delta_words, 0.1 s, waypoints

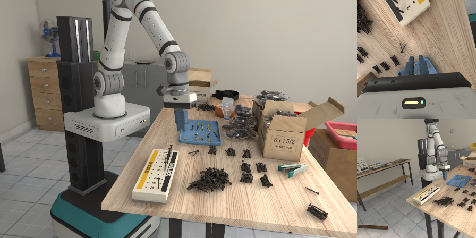R 26 333 867, 12 99 -9, -81 15 56, 12. Base. Camera 412, 1 33 94, 100 -4 0

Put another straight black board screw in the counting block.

R right 23 down 8 away 69 tipnear 9 ccw 4 tipleft 6 B499500500
